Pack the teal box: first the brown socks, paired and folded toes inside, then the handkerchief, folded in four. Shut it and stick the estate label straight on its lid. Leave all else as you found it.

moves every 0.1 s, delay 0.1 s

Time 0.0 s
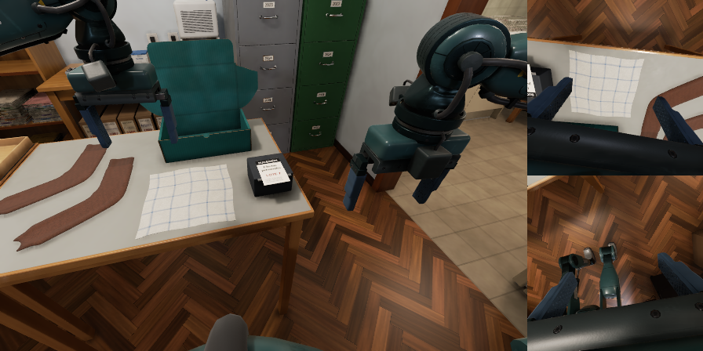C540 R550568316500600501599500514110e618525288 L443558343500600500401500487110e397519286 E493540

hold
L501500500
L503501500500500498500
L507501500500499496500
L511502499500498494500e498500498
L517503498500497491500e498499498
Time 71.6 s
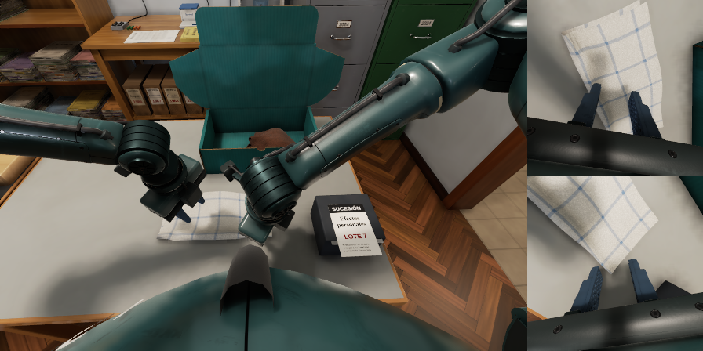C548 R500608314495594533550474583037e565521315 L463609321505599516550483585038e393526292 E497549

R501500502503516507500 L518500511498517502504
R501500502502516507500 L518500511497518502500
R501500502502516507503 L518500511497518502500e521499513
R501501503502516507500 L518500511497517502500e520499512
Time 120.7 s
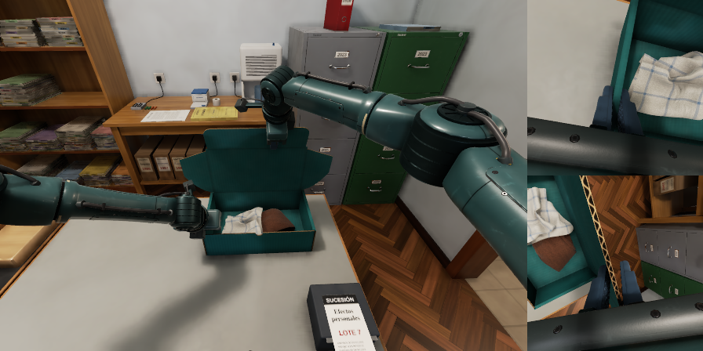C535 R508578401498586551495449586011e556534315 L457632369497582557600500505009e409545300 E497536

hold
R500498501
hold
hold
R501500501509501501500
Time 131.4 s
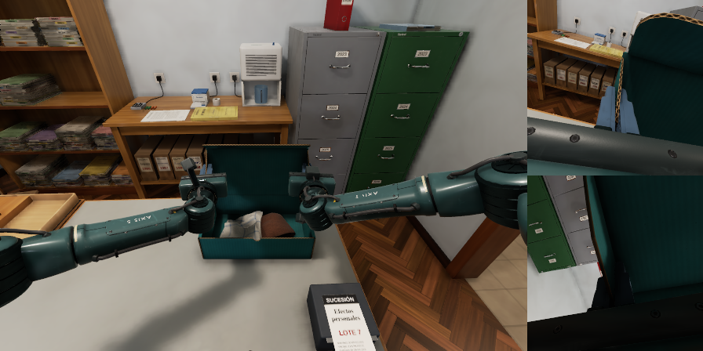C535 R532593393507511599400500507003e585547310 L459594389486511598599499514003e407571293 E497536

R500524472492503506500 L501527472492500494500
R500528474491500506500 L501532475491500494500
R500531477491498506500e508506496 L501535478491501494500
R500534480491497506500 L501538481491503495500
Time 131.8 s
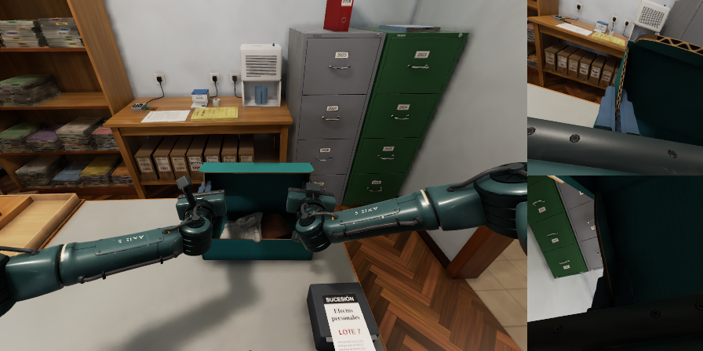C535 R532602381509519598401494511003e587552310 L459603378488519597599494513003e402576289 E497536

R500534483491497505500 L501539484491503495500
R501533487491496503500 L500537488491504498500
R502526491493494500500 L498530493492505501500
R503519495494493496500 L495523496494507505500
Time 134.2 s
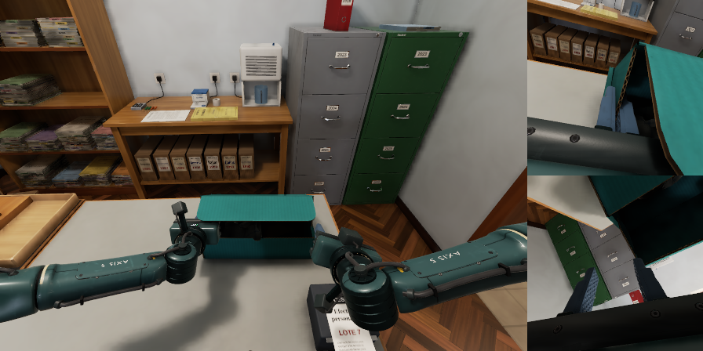C535 R538602340505546589405476518053e606554297 L458618371499528596600500501002e397576284 E497536

R492495501490509513504
R492495501490508513500
R492495501490508513505
R492495501490508513500
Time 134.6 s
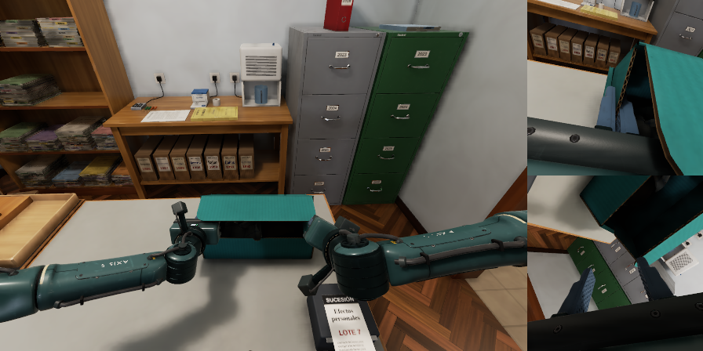C535 R535599340505559580414462534062e605554298 L458618371499528596600500501002e397576284 E497536

R491495500490508513504
R491495501490509513500
R490495502489509513506e495494504
R487495505489510512500
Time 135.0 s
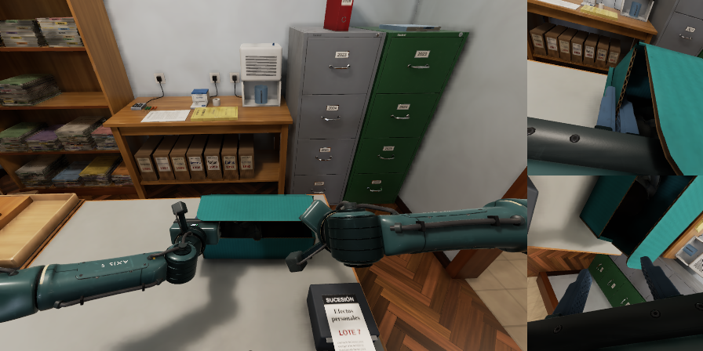C535 R531597340502573569429453552073e604553299 L458618371499528596600500501002e397576284 E497536

R483494508490510510505
R478495511490512508500
R475494514490513507506
R472494516490513507500
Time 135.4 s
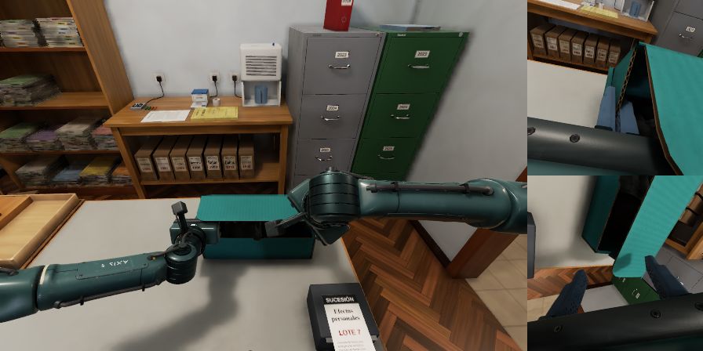C535 R522594344502582557446453570084e595552305 L458618371499528596600500501002e397576284 E497536

R471494517490513507505
R470494517490514507500
R470494517490514507506
R470494518490514506500
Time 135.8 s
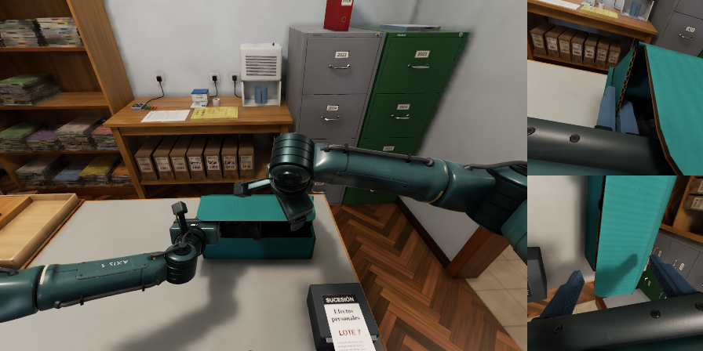C535 R512592350503589545463459584093e584552310 L458618371499528596600500501002e397576284 E497536

R470493518490514506506
R470493517490513507500
R470493517490513507505
R472496517489513506500
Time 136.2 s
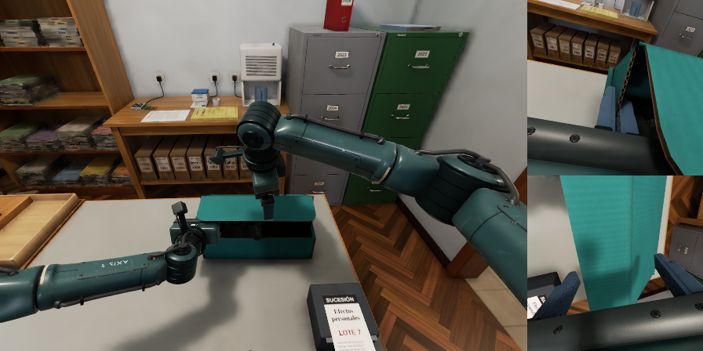C535 R499589357502595530484471594105e568551314 L458618371499528596600500501002e397576284 E497536

R475499515488511505500
R484507510486507503500
R493513505485503501500
R499511503490501500500
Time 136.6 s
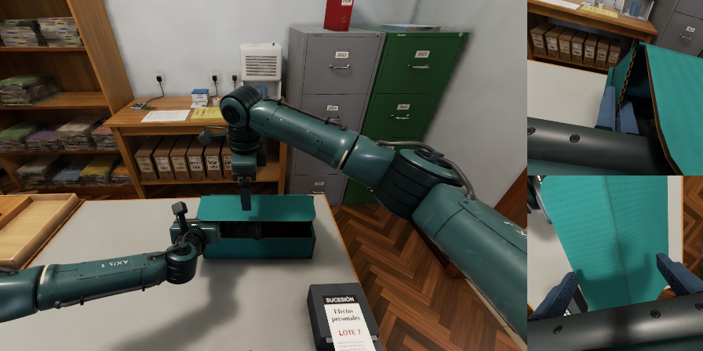C535 R491590362500599511498489599107e553549315 L458618371499528596600500501002e397576284 E497536

hold
R500501501
hold
hold
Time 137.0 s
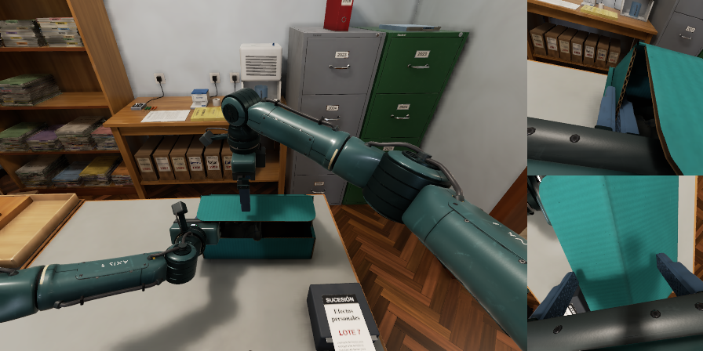C535 R491592363500600505499495600107e549550315 L458618371499529596600500501002e397576284 E497536

hold
R500501501
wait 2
R500511501498500500500 L499502500499500500500
R500521500497500500500 L500501500
R500526499496501500500
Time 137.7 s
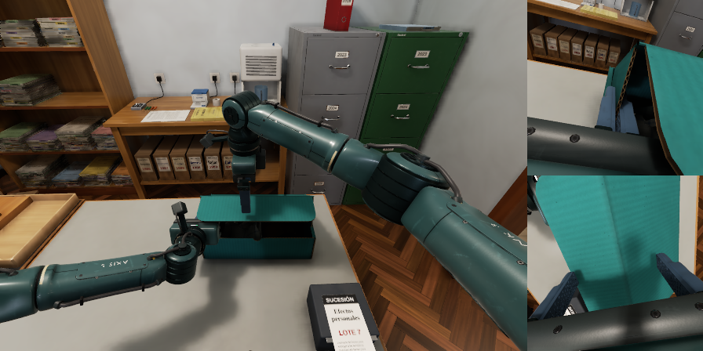C535 R491595363500600504499496600107e548550314 L458618371499528596600500501002e397576284 E497536

R500523498497500500500 L500501500499500500514
R500515498498500500500 L499502501
L499503499499499500515
R501502500 L499496488499499499500
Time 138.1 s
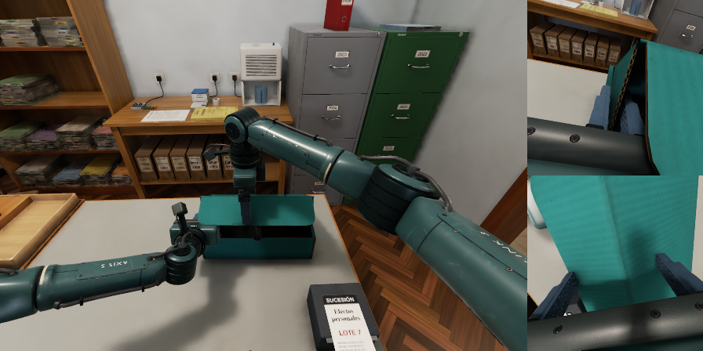C535 R491603362500600500499500600106e547555314 L458618371499529596600500501019e397576283 E497536

L499490475499499498505
L497485469500498498500
R500502501 L495484469501498498518
L489486472
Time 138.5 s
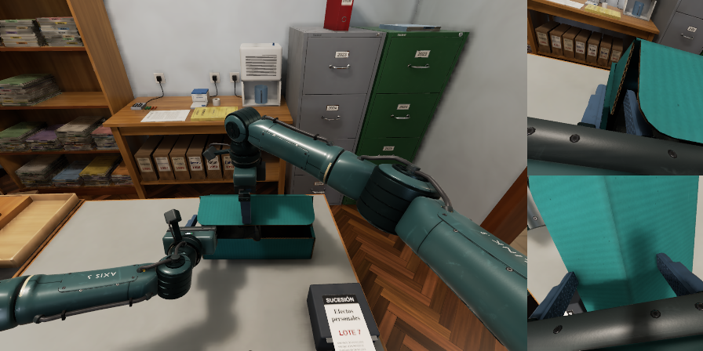C535 R491602362500600499499501600107e547554314 L458614361497529596600499503030e394576280 E497536

L480492474500500499527
L475494477
L474495480499500499521
L477498488496501498500
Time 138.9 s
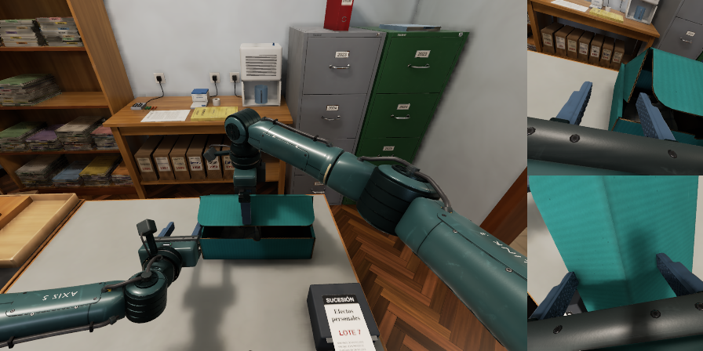C535 R491603362500600500499500600107e547555314 L448610349497529596600497503070e383572270 E497536

L480501497493501497509
L486505509489502496500
L491509517485503495505
L493510520483503494500
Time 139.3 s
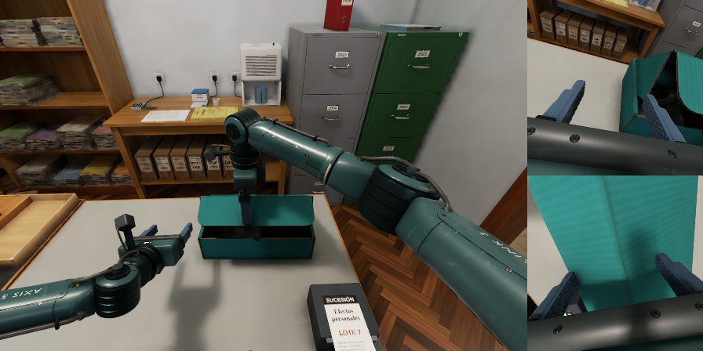C535 R491603362500600500499500600107e547555314 L442612351501540592600493502082e379567266 E497536

L493509519483503493506
L493508519483503493500
L493509519483503493505
L494509519483503493500
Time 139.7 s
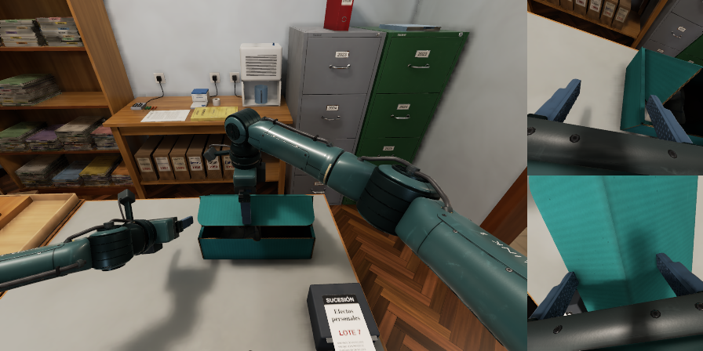C535 R491603362500600500499500600107e547555314 L439615359510560579599484500093e378561269 E497536

L494509518483503494505e507479518
L494508517484503494500e509481519
Re501496501 L497509517486503494500
L504512514491502496500
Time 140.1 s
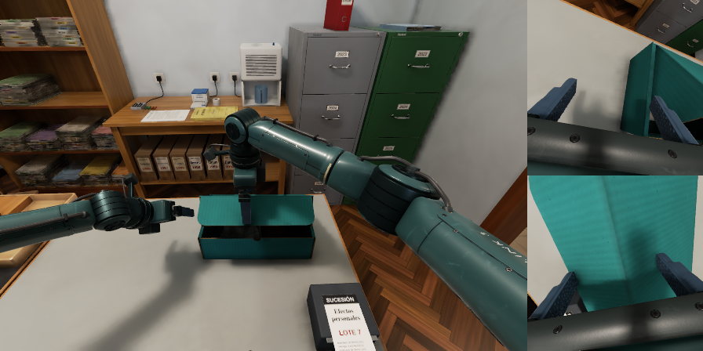C535 R491603362500600500499500600107e547555314 L436619366519575563597475501100e381553276 E497536

L511514511
L510511506498500500500
L504505502
hold
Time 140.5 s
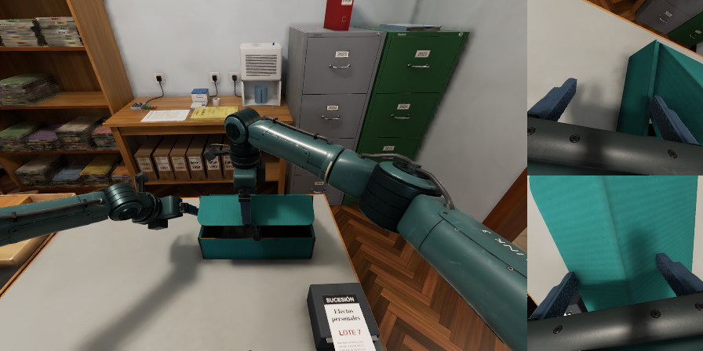C535 R491603362500600500499500600107e547554314 L440623370522579558596473501100e386553282 E497536

hold
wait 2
L501502501
L503503502
L504504503501500500500
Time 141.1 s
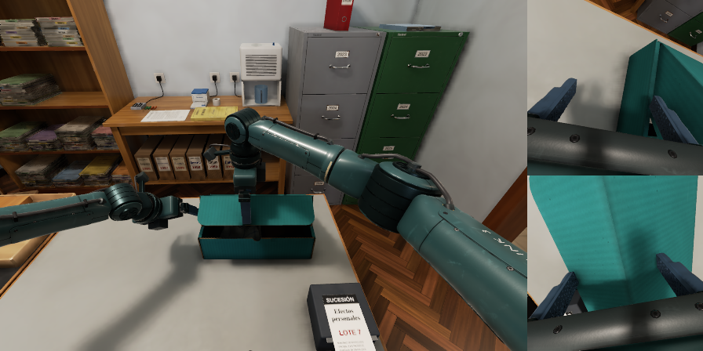C535 R491603362500600500499500600107e547554314 L440624370522579558596473501100e386554282 E497536

L504503503
L504503503
L504503504
L504504503
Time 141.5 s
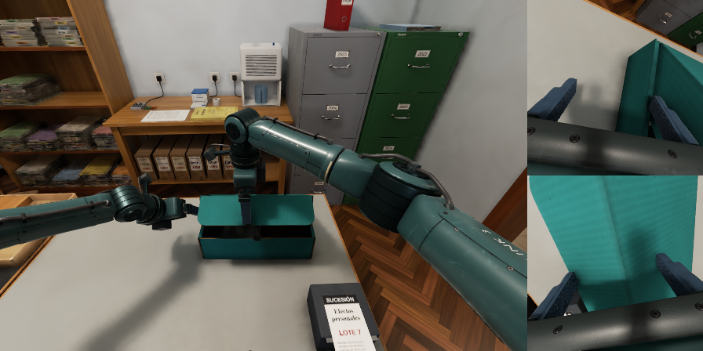C535 R491603362500600500499500600107e547554314 L441625372522578558596473501100e388555284 E497536

L503505502
L502505502
L501506501
L500506501
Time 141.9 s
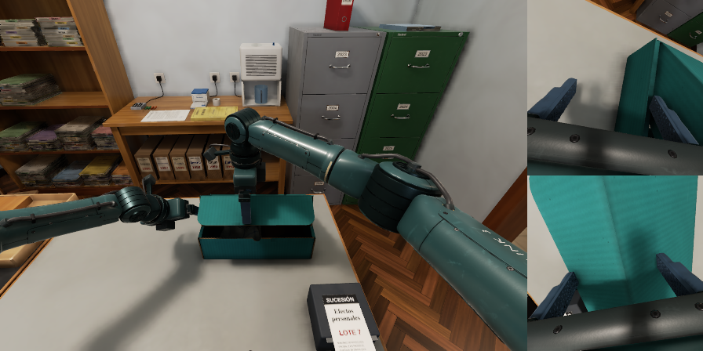C535 R491603362500600500499500600107e547554314 L442627373522578558596473501100e389556285 E497536

L500506500
L500500500
hold
hold
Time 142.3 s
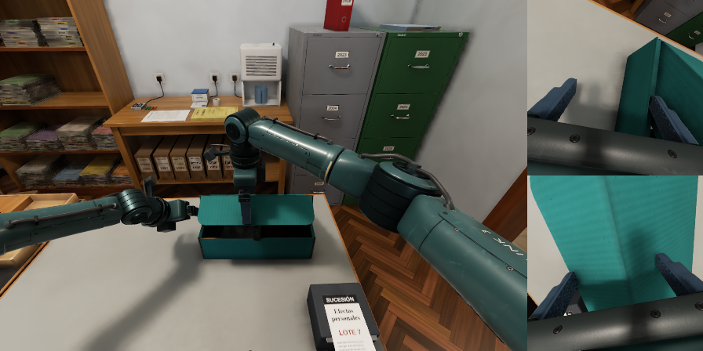C535 R491603362500600500499500600107e547554314 L443628373522578559596472501100e389556285 E497536

hold
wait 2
L500508500
L500514500
L499516499
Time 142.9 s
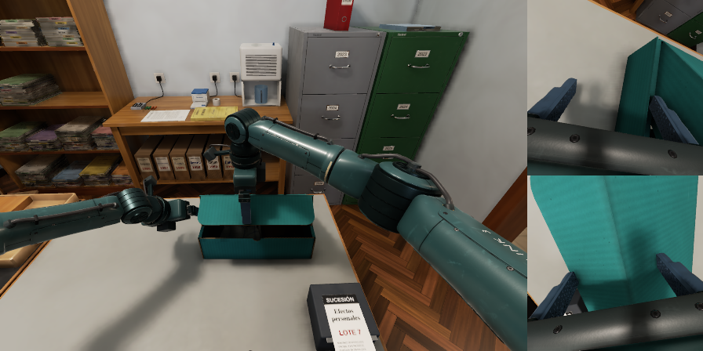C535 R491603362500600500499500600107e547554314 L443628373523577559596471500100e389557285 E497536

hold
hold
hold
R500507506 L498514499498500504500
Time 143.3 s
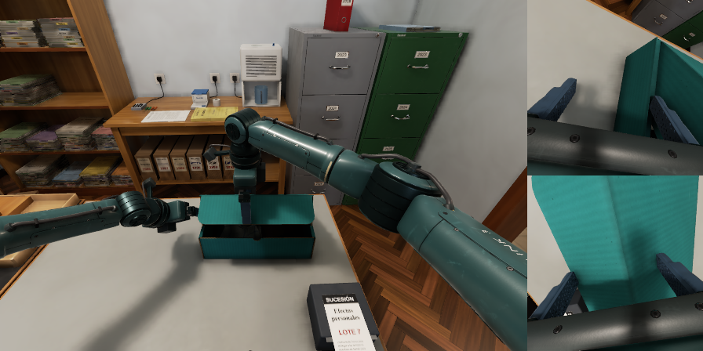C535 R491603362500600500499500600107e547554314 L443628374525576560595469500101e389558285 E497536

R499514511500500500496
R499518514501501500500
R499517514503501500482
R500517513507500500500
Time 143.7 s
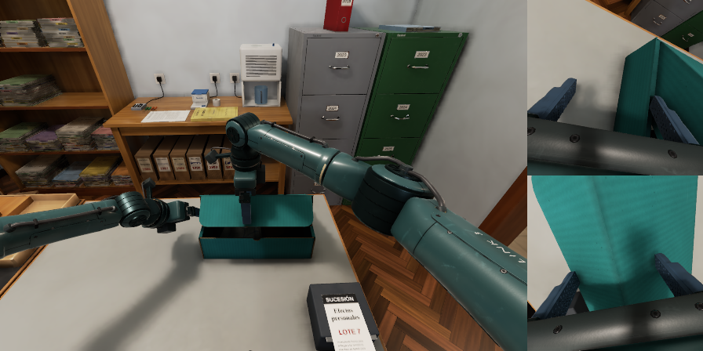C535 R491607365500600500500500600103e544555314 L443628374525576560595469500101e389558285 E497536

R500517513510500500490
R500514512513500500490
R500509511515501500481
R500506507511500500500
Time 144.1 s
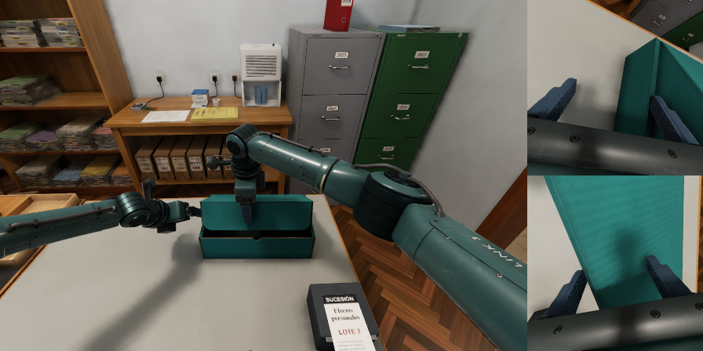C535 R490612370500599516500484599074e549558314 L443628374525576560595469500101e389558285 E497536

hold
hold
R501508502504501500500
R501513500508501500500
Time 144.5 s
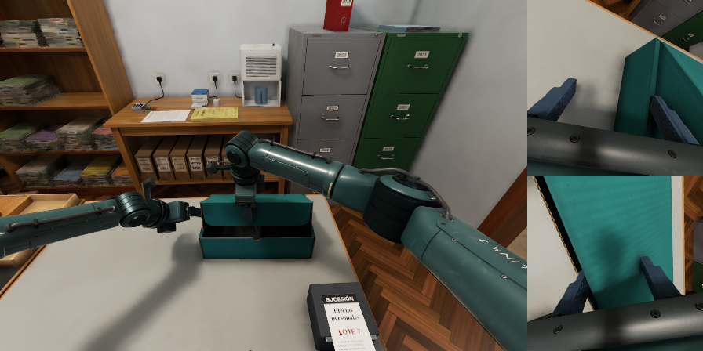C535 R490612371500597523500477597068e551559314 L443628374525576560595469500101e389558285 E497536

R502517498511501500500
R502518497511500500500
R501519496510500500500
R501517496508500500511
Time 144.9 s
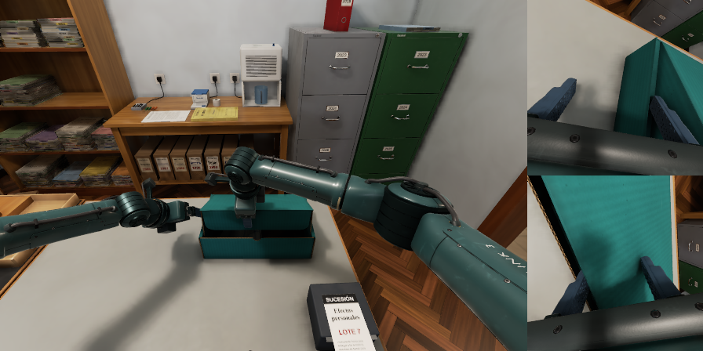C535 R490617369500593538500462593068e557564313 L443628374525576560595469500101e389558285 E497536

R502511495499501500500
R502504493489501499519
R501499494484500499500
R500497493484500500511e491492502
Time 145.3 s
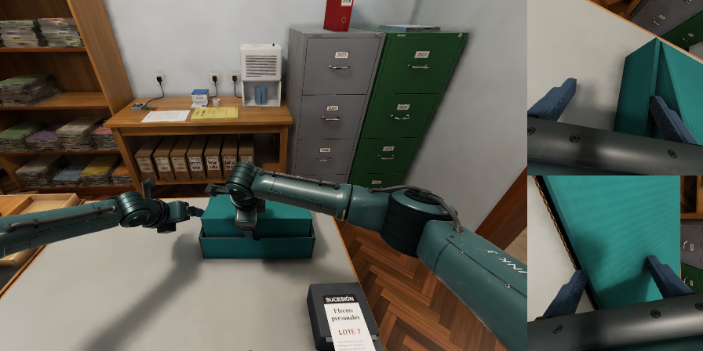C535 R491620366500594534500466594089e556564313 L443628374525576560595468500101e389558285 E497536

R499497491484500500500
R499498493485500500500
R499506493490500500500
R499515494
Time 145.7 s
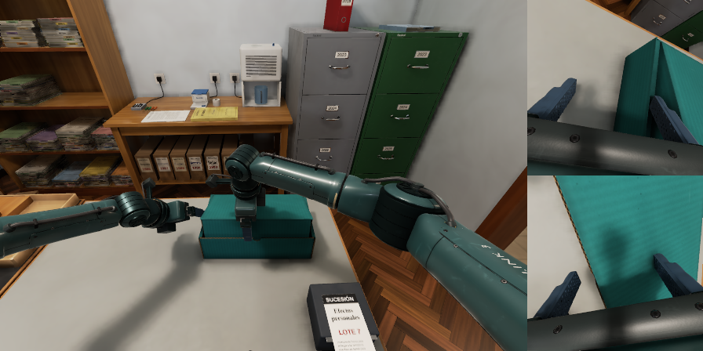C535 R491618363500599514500486599100e552562313 L443628374525576560595468500101e389558285 E497536

R500521495500500500500
R500523496501500500500
R500521497501500500500
R500517498
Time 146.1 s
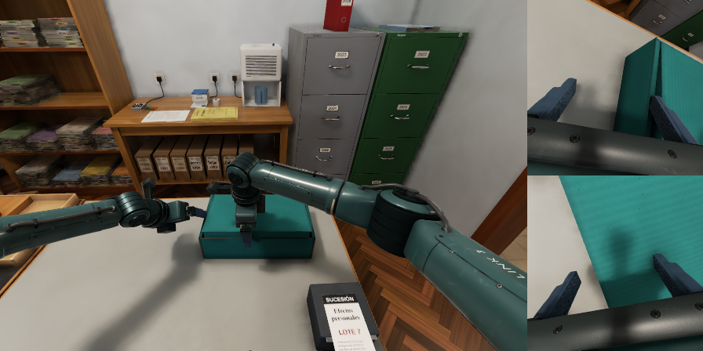C535 R491625361500599515500485599099e552566312 L443628374525576560595469500101e389558285 E497536

R500510500
hold
hold
R500488501503500500500 L495504499
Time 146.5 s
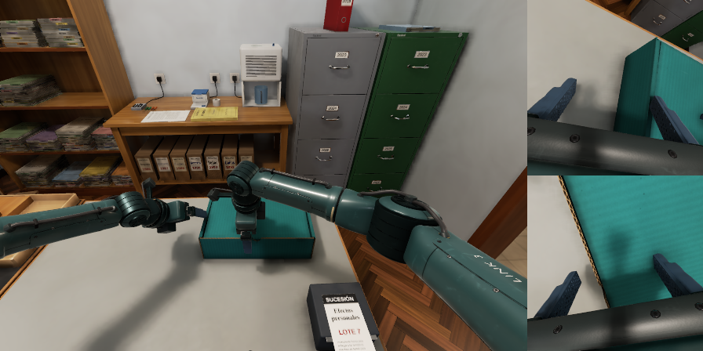C535 R491628361500599515500485599099e552567312 L443628374525576560595469500101e389558285 E497536

R500473501506500500500 L491495498497499504497
R500466499508500500500 L490488495497497503500
R500472495507500500493 L491480491498494501494
R499481490506500500500e509490503 L491482483496489498500
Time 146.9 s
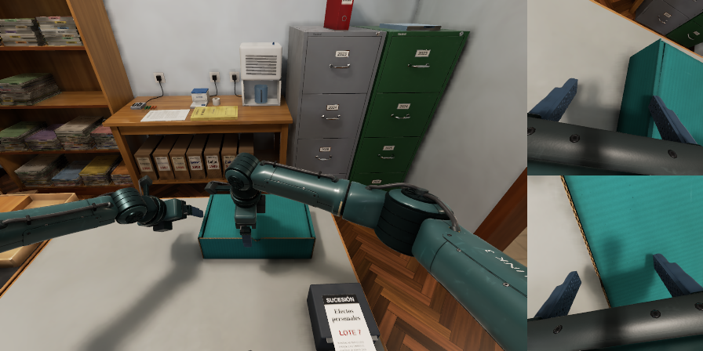C535 R491619360500597522500478597099e556564312 L440626372523578558596471502098e387555283 E497536

R499488487504500499487 L490485476494485496494
R499491484504500499500 L490487473493483496500
R499491484504500500494 L491486472494482496494
R499492485504500500500 L492487472494482496500
